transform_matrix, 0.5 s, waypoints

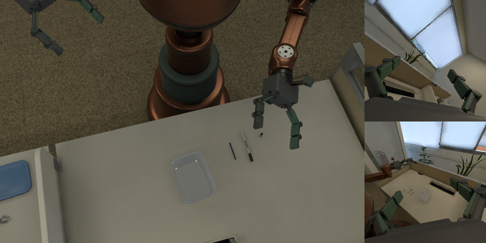R 486 -31 614, 14 90 -41, 97 -5 22, 138. L 414 515 449, 94 34 4, 25 -75 61, 138. Camera 822 474 1338, -33 -21 -92, -51 86 -1
right matrix: -0.180 0.974 0.135 0.486 0.431 -0.046 0.901 -0.031 0.884 0.221 -0.412 0.614; gripper: 0.138
left matrix: -0.238 0.249 0.939 0.414 0.562 -0.753 0.342 0.515 0.792 0.609 0.039 0.449; gripper: 0.138

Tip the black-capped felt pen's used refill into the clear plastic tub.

right matrix: -0.180 0.974 0.135 0.485 0.431 -0.046 0.901 -0.031 0.884 0.221 -0.411 0.614
left matrix: 0.174 0.665 0.726 0.366 0.547 -0.679 0.490 0.481 0.819 0.312 -0.482 0.209
